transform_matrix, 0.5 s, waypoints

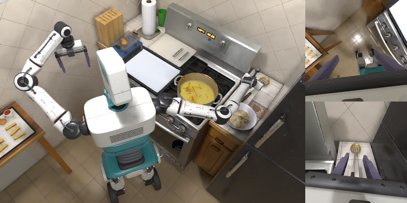R 118 -965 1046, 29 -77 -57, -93 -36 0, 50. L 411 157 1261, 0 0 -100, 0 -100 0, 128. Base. Camera -571 71 2227, 53 -21 -82, -33 -94 2
right matrix: 0.206 -0.934 0.292 0.118 -0.534 -0.358 -0.766 -0.965 0.820 0.002 -0.572 1.046; gripper: 0.050
left matrix: 1.000 0.001 0.000 0.411 0.001 -1.000 -0.001 0.157 0.000 0.001 -1.000 1.261; gripper: 0.128
base: 0.000 0.000 0.000

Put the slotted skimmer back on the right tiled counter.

done
